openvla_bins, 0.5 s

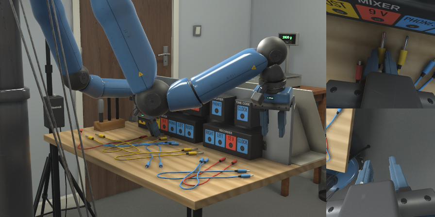R 298 60 1226, 12 91 41, 89 8 -44, 34. L -34 107 1971, 32 84 43, 63 15 -76, 14. Base. Camera 500, 0 -98 -19

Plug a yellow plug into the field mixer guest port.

128 128 128 128 128 128 92 66 96 138 128 99 122 0 128 128 128
